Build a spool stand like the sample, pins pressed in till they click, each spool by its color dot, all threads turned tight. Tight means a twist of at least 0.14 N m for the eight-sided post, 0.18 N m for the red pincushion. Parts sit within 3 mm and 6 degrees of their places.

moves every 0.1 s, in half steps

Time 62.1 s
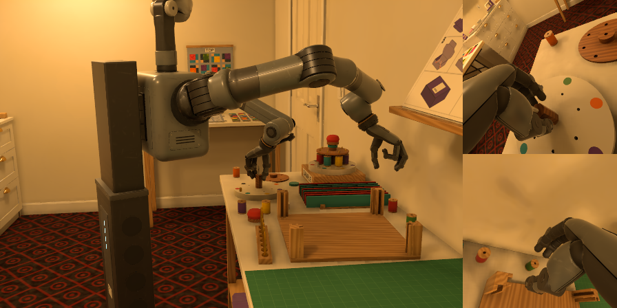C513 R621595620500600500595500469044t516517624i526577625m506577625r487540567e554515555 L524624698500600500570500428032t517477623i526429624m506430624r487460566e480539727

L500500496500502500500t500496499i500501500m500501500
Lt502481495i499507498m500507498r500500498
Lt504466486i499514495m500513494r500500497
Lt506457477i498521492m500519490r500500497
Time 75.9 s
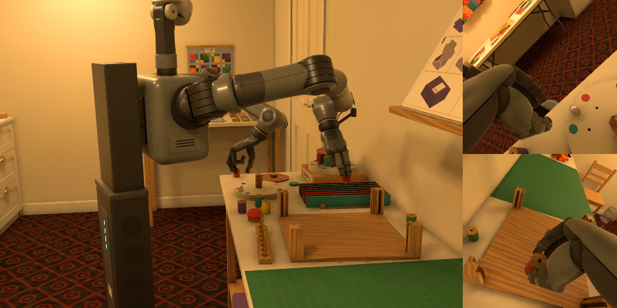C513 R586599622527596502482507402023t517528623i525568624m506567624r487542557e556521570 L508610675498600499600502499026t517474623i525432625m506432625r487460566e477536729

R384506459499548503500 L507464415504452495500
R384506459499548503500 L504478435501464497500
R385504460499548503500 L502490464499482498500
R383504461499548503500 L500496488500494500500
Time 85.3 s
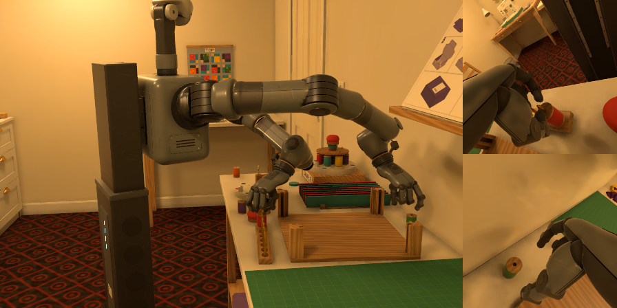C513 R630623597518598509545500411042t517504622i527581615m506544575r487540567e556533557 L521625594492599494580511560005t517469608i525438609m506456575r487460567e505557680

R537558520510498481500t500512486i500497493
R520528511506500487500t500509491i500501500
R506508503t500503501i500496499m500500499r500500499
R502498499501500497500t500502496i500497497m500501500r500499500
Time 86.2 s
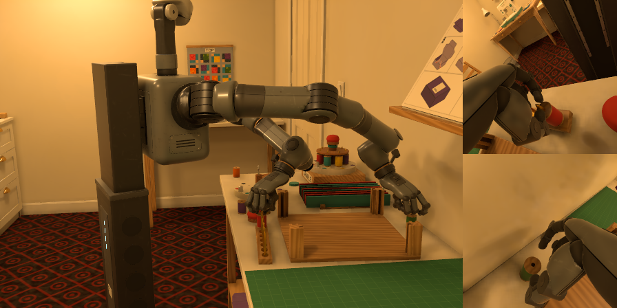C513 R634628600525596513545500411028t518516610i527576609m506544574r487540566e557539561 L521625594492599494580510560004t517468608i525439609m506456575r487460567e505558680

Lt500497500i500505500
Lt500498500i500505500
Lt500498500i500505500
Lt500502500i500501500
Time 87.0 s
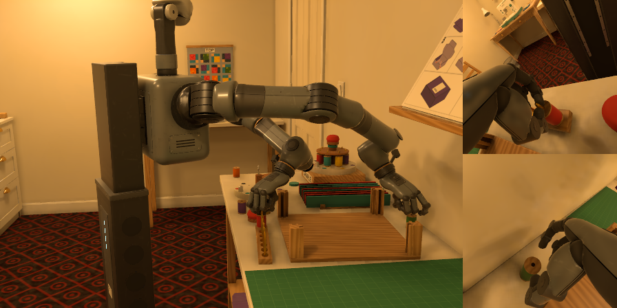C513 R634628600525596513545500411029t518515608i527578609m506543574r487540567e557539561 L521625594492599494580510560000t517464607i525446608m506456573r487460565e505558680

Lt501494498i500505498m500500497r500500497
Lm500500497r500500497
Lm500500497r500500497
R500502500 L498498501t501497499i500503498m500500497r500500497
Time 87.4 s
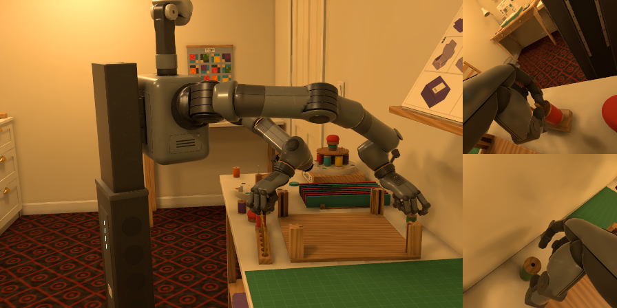C513 R634628600525596513545500411029t518515608i527578609m506543574r487540567e557539561 L521625594492599494580510560000t517463607i525447609m506456570r487459562e505558680

R502512503 L498482501t501498499i500502499m500500497
R503524505 L499462503r500499499
R506528506 L499442514
R505526504 L498432533500498500500
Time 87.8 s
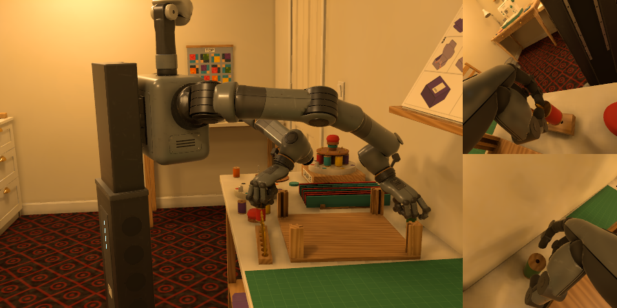C513 R635632600524596513545500411029t518515608i527578609m506543574r487540567e557542563 L521618595492599494580510560000t517464607i525446609m506456567r487459559e506554683

R502514503 L493448571500490500500
L489474608500482500500i500503498
R500500500 L486494628498478501500t501496498m500499499
L486500633499480503500i500504498r500499499
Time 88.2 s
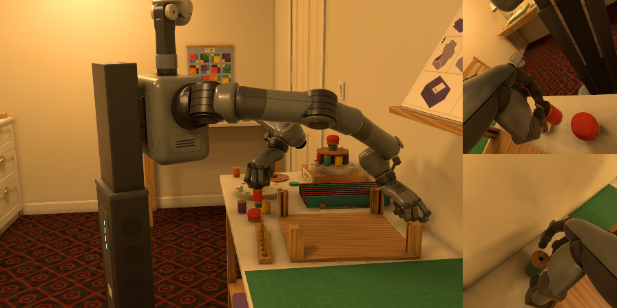C513 R636634601525596513545500411029t518515608i527578609m506543574r487540567e558543564 L519611615494600492572510568000t517464607i525447609m506456566r487459559e499549704

R500500500 L487502630501480502500t501495498i500504498m500499498r500499498
L488502627501480502500i500505497
L488502627501482502500
L487504630501482502500t501494497m500500499
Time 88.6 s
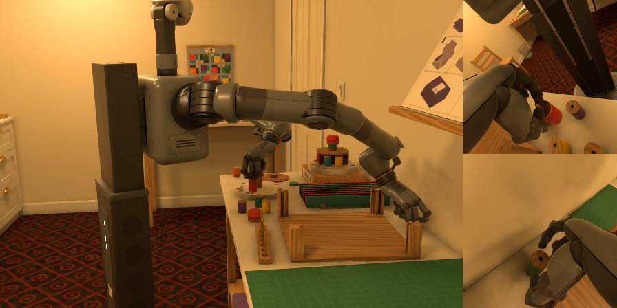C513 R636634601525596513545500411029t518515608i527578609m506543574r487540567e558543564 L517611643494599491562510578000t517463607i524447608m506455564r486458557e481546725

L488504632500480500500r500500499
L486502628500482500500
L488502627501482502500
L488502627501480502500
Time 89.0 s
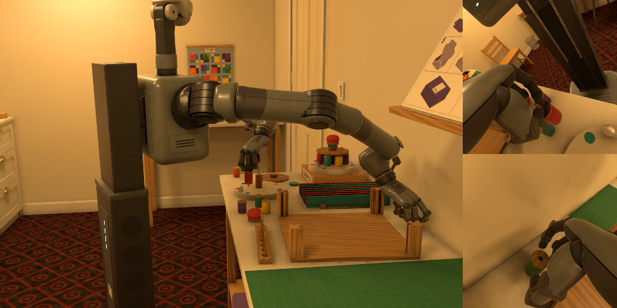C513 R636634601525596513545500411029t518515608i527578609m506543574r487540567e558543564 L514612671496599490550510586000t516463607i524447608m506455564r486458556e461543737

L489504622500480500500
L491508612500482500500
L493524576
L496538533
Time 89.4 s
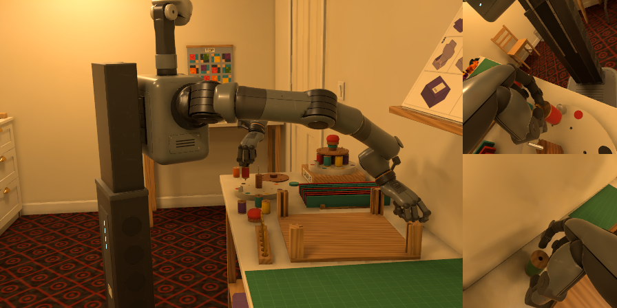C513 R636634601525596513545500411029t518515608i527578609m506543574r487540567e558543564 L512613693497599490539511591000t516463607i524447608m506455564r486458556e448541741

L500530507
hold
hold
hold
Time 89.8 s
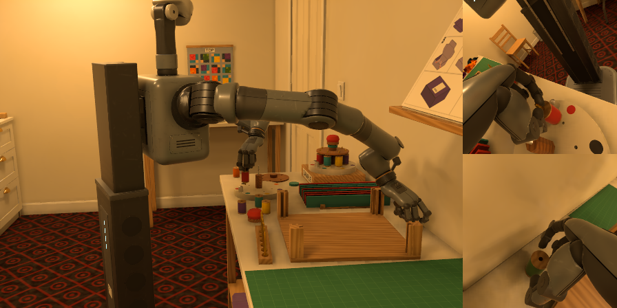C513 R636634601525596513545500411029t518515608i527578609m506543574r487540567e558543564 L511618695497599490539511591000t516463607i524447608m506455564r486458556e449542741

hold
hold
Ri500499500
Rt500505500i500495500
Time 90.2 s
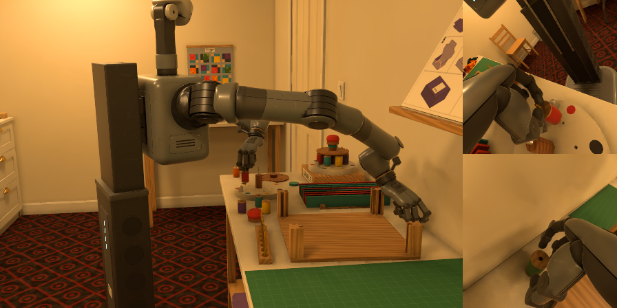C513 R636634601525596513545500411028t518515608i527577609m506543574r487540567e558543564 L511618695497599490540510591000t516463607i524447608m506455564r486458556e449542741

hold
Ri500495500
Rt500503500i500495500
Ri500495500
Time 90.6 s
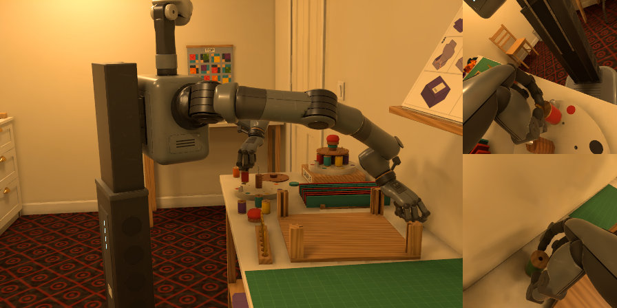C513 R636634601525596513545500411020t518521608i526570609m506543574r487540567e558543564 L511618695497599490540510591000t516463607i524447608m506455564r486458556e449542741

Rt500503500i500495500
Rt500503500i500495500 Lt503494498
Rt500503500i500495500
Rt500500499i500499500
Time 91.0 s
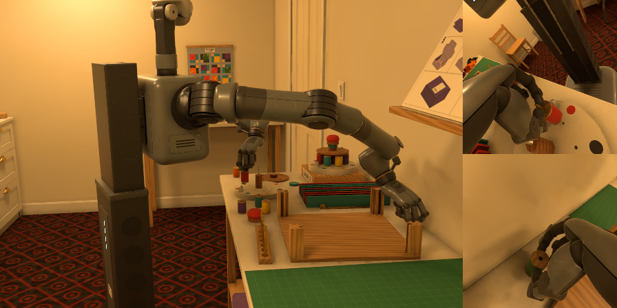C513 R636634601525596513545500411015t518523608i526565610m506543574r487540567e558543564 L511618695497599490540510591000t517463607i525447608m506455564r486458556e449542741

Rt500501499i500498499
Rt500504498i500496497m500500497r500500497
Rt500506498i499495497
R493484500t500504499m500500497r500500497 L500500500503498501500
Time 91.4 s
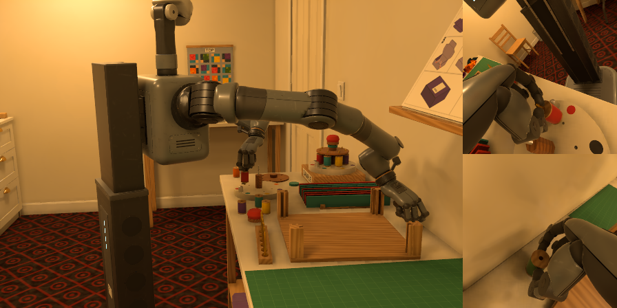C513 R635634601525596513545500411013t517525607i526565608m506543572r487540564e558543564 L511618695497599490539510591000t517463607i525447608m506455564r486458556e449542741

R483460498t501505499i500493498m500500497r500500497 L500500500504498500500
R459452496500512500500m500500497r500500497e499456478 L500500500504500500500e500498500
R423462494500532500500m500500497r500500497 L500502500504500500500e504494500
R397472493498546501500m500500497r500500497 L500502500506500499500e509490499
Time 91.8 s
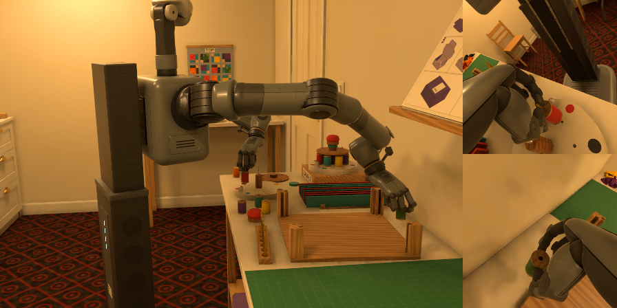C513 R624626599527596509532500405013t517525608i526565609m506543568r487540560e557536559 L512619695497600494539507592000t517463607i525447608m506455564r486458556e450542741

R385476493498548501500 L500502500506500499500
R379476491499548503500m500500497r500501498 L500502500504500500500
R378478489499548503500 L500504500504500500500
R377476490499550503500 L500506500504500500500
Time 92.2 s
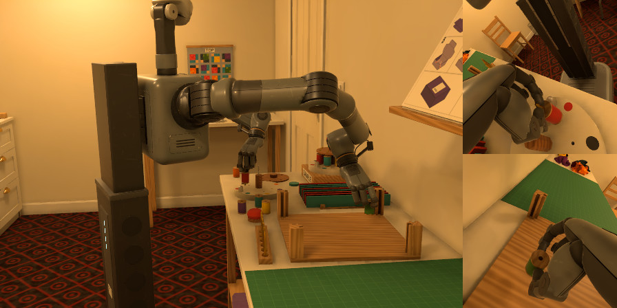C513 R598620597528596500497500400013t517525608i526565609m506544565r487541558e556531555 L512619695497600498539503592000t517463607i525447608m506455564r486458556e450540740

R377476490499550503500m500501498r500501499 L500512500
R377476490499548503500 L500516500
R377476490499548503500 L500518500
R378476489498548501500 L498514501
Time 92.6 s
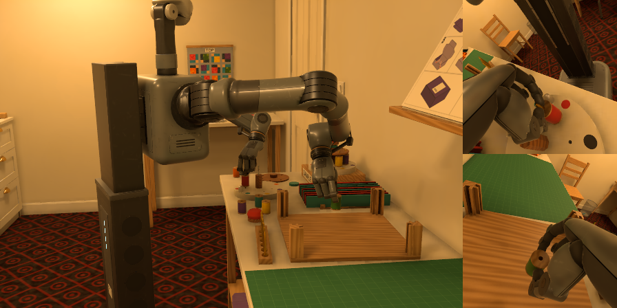C513 R572615594526596490463501407013t517525608i526565609m506545563r487542557e554530550 L512622695497600498539503592000t517463607i525447608m506455564r486458556e451542740

R379476491499548503500e492496479
R379476491499550503500 L500504500502500499500
R379476491499550503500
R378478489499550503500
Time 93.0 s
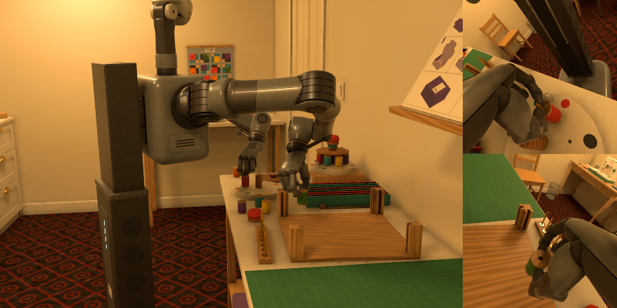C513 R547610591521596482433500426013t517525608i526565609m506545563r487542557e552530544 L512623695498600499539502592000t517463607i525447608m506455564r486458556e451542740

R378476489501550502500 L498502501
R386478490501548502500
R394482492499544503500
R423502494499532503500
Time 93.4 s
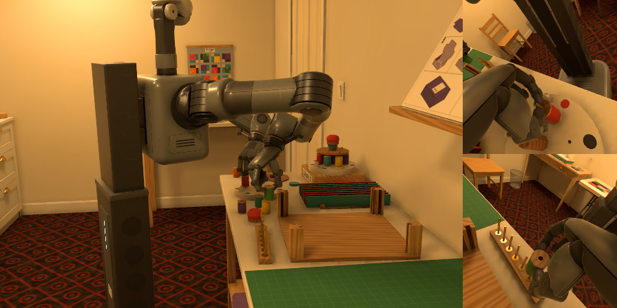C513 R523606589514596477413501451013t517525608i526565609m506545563r487542557e549530537 L512623695498600499539502592000t517463607i525447608m506455564r486458556e451542740

R460526498501516502500e500506500
R484530500e504508507
R496516500
hold
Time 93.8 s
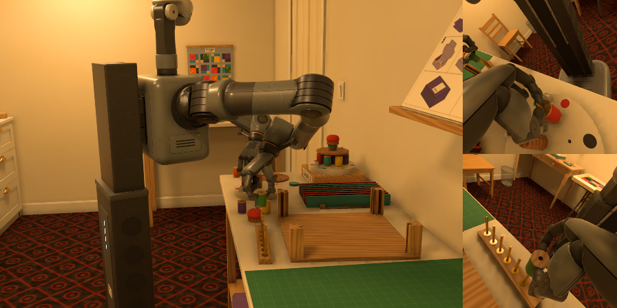C513 R520611588512596477411500454013t517525608i526565609m506545563r487542557e549532538 L512623695498600499539502592000t517463607i525447608m506455564r486458556e451542740

hold
R500502500499500498500 L500508500
R501506502 L500512500
R501514502501500497500 L498516501
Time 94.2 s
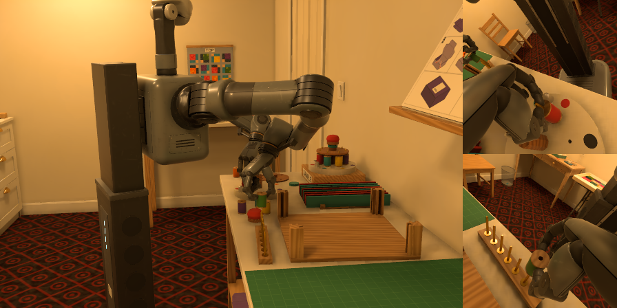C513 R520611588513596476411501454013t517525608i526565609m506545563r487542557e550532538 L512623695498600499539502592000t517463607i525446608m506455564r486458556e451542740

R501520502501502497500 L498520501
R501528502 L498522501
R501538502499500498500 L497524502
R500552500 L498520501
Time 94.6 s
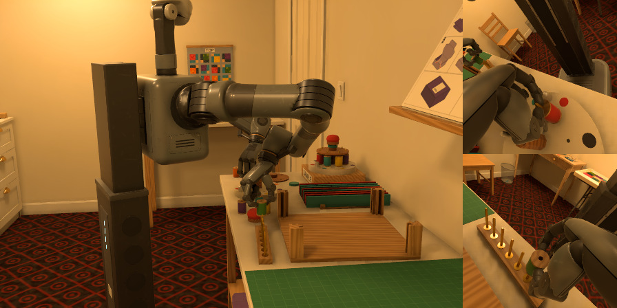C513 R520619589515596476411502455013t517525608i526565609m506545563r487542557e551535540 L512625695498600499539502592000t517463606i525446608m506455564r486458556e452543740

R500564500 L498518501t501495499i500506498
R500558500
R501544502
R501524502
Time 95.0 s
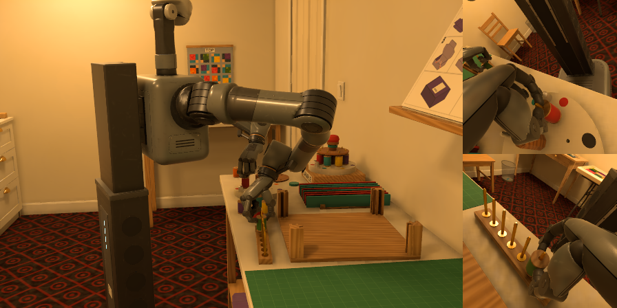C513 R520630588515596476411502455013t517525608i526565609m506545563r487542557e552542543 L512625695498600499539502592000t517463606i525447607m506455564r486458556e452543740

hold
R503500501
hold
hold
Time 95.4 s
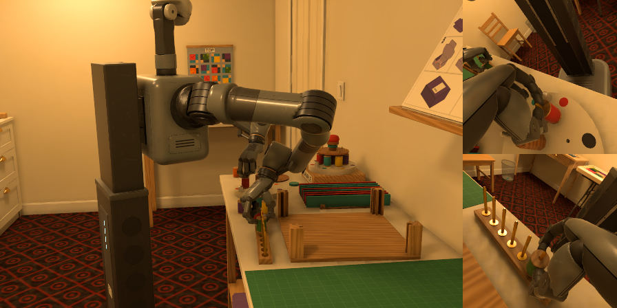C513 R520630588515596476411503455013t517525608i526565609m506545563r487542557e552542543 L512625695498600499539502592000t517464606i525447607m506455564r486458556e452543740

hold
R504500502
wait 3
L498520501
L498522501
L498524501
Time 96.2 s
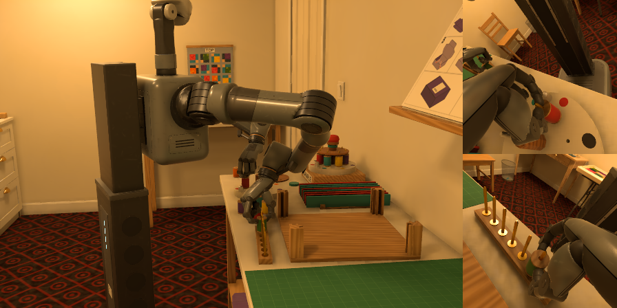C513 R520630588515596476411503455013t517525608i526565609m506545563r487542557e552542543 L512625695498600499539502592000t517464606i525447607m506455564r486458556e452543740

L498520501
L500508500
L500496500
L500494500
hold
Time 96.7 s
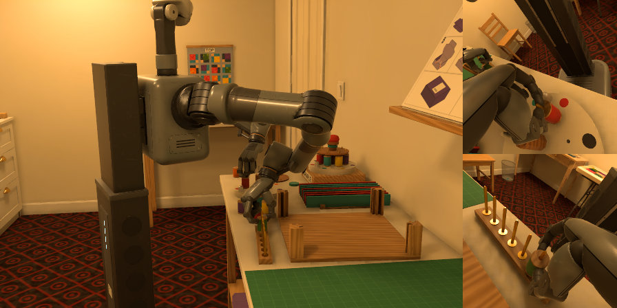C513 R520630589515596476411502455013t517525608i526565609m506545563r487542557e552542543 L512624695498600499539502592000t517463607i524447608m506455564r486458556e451543740

Rt502505498r500501499
hold
R500502500t502504498i500495498 Lt501495498i500504498
R500502500500498500500t500501499i500498499r500499500 Lt500498499i500501499
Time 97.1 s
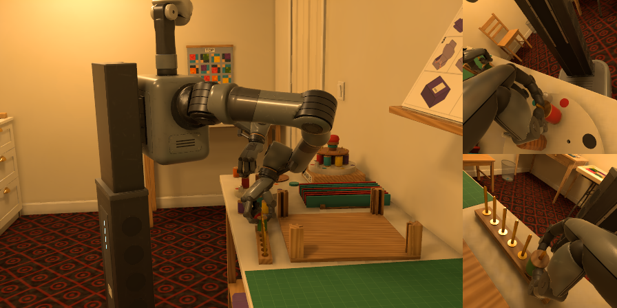C513 R520630589515596476411502455013t518525608i526565609m506545563r486543556e552542543 L512624695498600499539502592000t517463607i524447609m506455564r486458556e451543740

Rt499499500i500501500r500499501 L500498500500498500500t500501500i500499500
R500500500500498500500t499498500i500501500 Lt500502500i500499500
R500498500t500498500i500501500 L500492500t500502500i500498500
R500480500t500497500i500502500 L500468500t500503500i500498500
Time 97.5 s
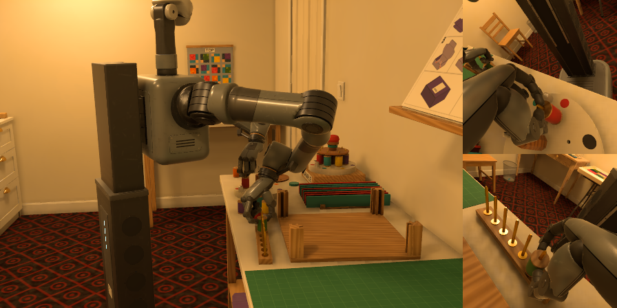C513 R520630589515596476411502454016t517523608i526567609m506545563r487542557e552542543 L512623695498600499538502592000t516465608i525445609m506455564r486458556e451542740

R502456499t500494501i501506500m500500502r500500501 L501440495t501506500i501493500m500500502r500501502
R509432495501500502500t500491501i501510500m500500506r500499505 L504426463500504500500t501504500m500501505r500501505
R520418491505502504500t500494500r500499505 L506426430500510500500m500502507r500501505
R536422482519508512500m500500506r500499506 L511452399500516500500i500498500m500501507r500501506
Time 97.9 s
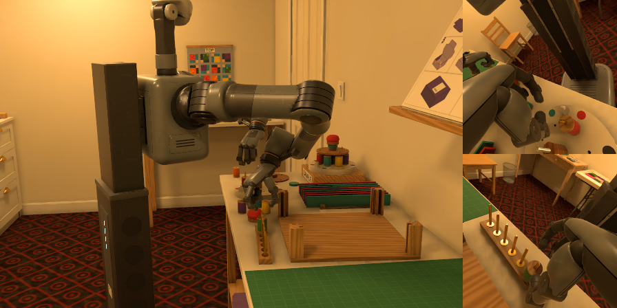C513 R522617588514597478411502454029t517515609i527576609m506544568r487541561e549534537 L512609688498600499541502591006t517470608i525439609m506456568r487459561e452537740

R549436472532514519500m500500505r500499505 L514480381500518500500m500500506r500501505e573502479
R548456470533514518500m500499505 L514496372502518499500r500501504
R538474478526510513500r500500502 L514498372501518497500
R520488491513504506500m500500502 L513500375499520498500r500500501
